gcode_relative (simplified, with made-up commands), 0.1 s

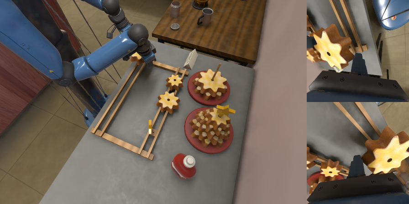R 367 63 112, 7 26 -96, -74 66 13, 0. L 254 164 109, 43 -6 -90, -70 62 -37, 0. Base. Camera 554 -456 712, -16 45 -88, 96 28 -3

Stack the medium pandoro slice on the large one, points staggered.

T1 G91 G1 X14.2 Y-3.5 Z7.5 A-0.1 B0.4 C-2.2 S0.0
T2 G91 G1 X18.9 Y0.2 Z6.3 A-0.1 B-0.1 C-2.5 S0.0
